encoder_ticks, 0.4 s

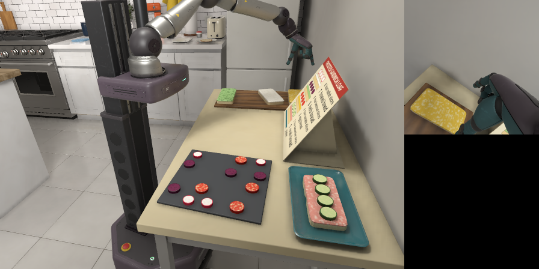R joints -69 65 -36 49 9 44 43, 533 560 201, -1 -1 -100, 98 21 -1, 68, tips 15 -10 124, 15 103 125, 6 43 74, -10 40 66, -22 39 59. Torso joints 768. Base. Camera 683 -800 522, -40 78 -47, 90 44 -4
1259,2790,1633,2609,2151,2543,2534,68,15,-10,124,15,103,125,6,43,74,-10,40,66,-22,39,59,768,0,0,2048

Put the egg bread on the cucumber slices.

1271,2926,1639,2548,2154,2476,2598,67,15,-10,124,15,103,125,6,43,74,-10,40,65,-21,39,59,768,0,0,2048
